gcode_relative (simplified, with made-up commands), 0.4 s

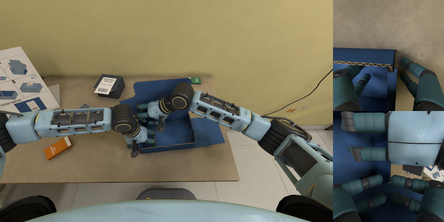R 420 91 99, 7 66 -75, -9 75 65, 11, tips 18 -16 107, 19 11 104, -19 12 105, -19 -12 104. L 343 97 21, 2 -15 -99, -10 98 -15, 62, tips 19 32 133, 19 -46 130, -19 -46 131, -19 33 133. Base. Head 0 56. Camera 120 -5 602, 56 0 -83, 0 -100 0

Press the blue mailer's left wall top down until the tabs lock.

T1 G91 G1 X1.7 Y39.1 Z-20.0 A2.8 B0.8 C-0.4 S36.5
T1 M100 (thumb) 0.0 -1.3 0.4
T1 M100 (index) 0.0 1.3 0.0
T1 M100 (middle) 0.0 1.8 0.0
T1 M100 (ring) 0.0 -1.8 0.0
T2 G91 G1 X2.3 Y-2.7 Z9.7 A1.2 B-0.1 C-0.7 S76.9
T2 M100 (thumb) 0.1 3.8 -7.2
T2 M100 (index) 0.0 4.5 -4.4
T2 M100 (middle) 0.0 4.9 -4.0
T2 M100 (ring) 0.0 -0.5 -7.2
M100 (base) 0.1 0.6 0.1
